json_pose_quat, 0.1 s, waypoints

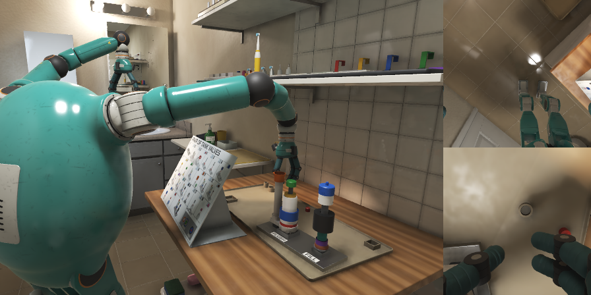R 436 -578 131, -6 -6 -100, 77 -63 -1, 24, tips 0 -20 144, 12 21 146, -12 21 146. L 492 193 442, 0 0 -100, 0 -100 0, 126, tips 0 75 145, 12 -74 147, -12 -74 147. Base. Camera -588 -706 463, 91 35 -21, 36 -93 1
{"right": {"position": [0.436, -0.578, 0.131], "rotation": [0.013, 0.903, 0.427, -0.038], "gripper": 0.024, "thumb": [0.000, -0.020, 0.144], "index": [0.012, 0.021, 0.146], "middle": [-0.012, 0.021, 0.146]}, "left": {"position": [0.492, 0.193, 0.442], "rotation": [0.002, 1.000, -0.001, 0.001], "gripper": 0.126, "thumb": [0.000, 0.075, 0.145], "index": [0.012, -0.074, 0.147], "middle": [-0.012, -0.074, 0.147]}, "base": [0.000, 0.000, 0.000]}

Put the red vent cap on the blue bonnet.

{"right": {"position": [0.461, -0.643, 0.071], "rotation": [0.032, 0.758, 0.650, -0.043], "gripper": 0.028, "thumb": [0.000, -0.023, 0.146], "index": [0.012, 0.022, 0.147], "middle": [-0.012, 0.022, 0.147]}, "left": {"position": [0.492, 0.193, 0.441], "rotation": [0.000, 1.000, 0.000, 0.000]}}
